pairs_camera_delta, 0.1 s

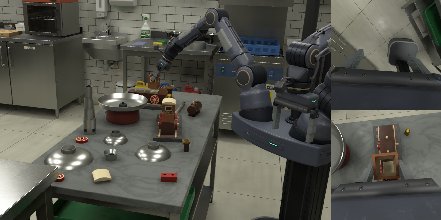R -61 -185 2109, -54 75 38, 24 -30 92, 56. L 366 61 1085, -3 95 31, -54 -28 79, 110. Base. Camera 1441, 3 -95 -31

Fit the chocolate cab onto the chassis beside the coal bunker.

R: position x=+4 y=+10 z=+12 rotation rx=-0.3 ry=+0.4 rz=-1.9 grip=-10 | L: position x=+0 y=+0 z=+0 | base forward=+0 left=+0 turn_left=+0.0
